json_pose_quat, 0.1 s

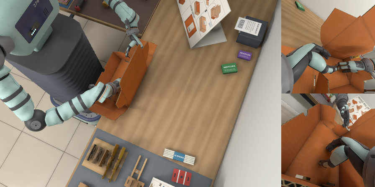R 413 -30 15, 0 0 -100, 24 97 0, 43, tips 13 13 104, 18 68 105, 4 68 105. L 416 119 88, -4 -99 -16, -93 -2 36, 36, tips 13 -15 105, 18 -64 105, 5 -62 105. Base. Camera 808 -355 1212, -23 27 -94, 90 43 -9
{"right": {"position": [0.413, -0.030, 0.015], "rotation": [0.001, 0.121, 0.993, 0.000], "gripper": 0.043, "thumb": [0.013, 0.013, 0.104], "index": [0.018, 0.068, 0.105], "middle": [0.004, 0.068, 0.105]}, "left": {"position": [0.416, 0.119, 0.088], "rotation": [0.543, 0.620, -0.442, 0.354], "gripper": 0.036, "thumb": [0.013, -0.015, 0.105], "index": [0.018, -0.064, 0.105], "middle": [0.005, -0.062, 0.105]}, "base": [0.000, 0.000, 0.000]}

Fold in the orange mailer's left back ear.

{"right": {"position": [0.413, -0.030, 0.033], "rotation": [0.000, 0.122, 0.993, 0.000], "gripper": 0.055, "thumb": [0.013, 0.005, 0.105], "index": [0.018, 0.070, 0.106], "middle": [0.003, 0.074, 0.106]}, "left": {"position": [0.416, 0.119, 0.083], "rotation": [0.547, 0.622, -0.438, 0.349], "gripper": 0.040, "thumb": [0.013, -0.014, 0.105], "middle": [0.001, -0.069, 0.106]}}
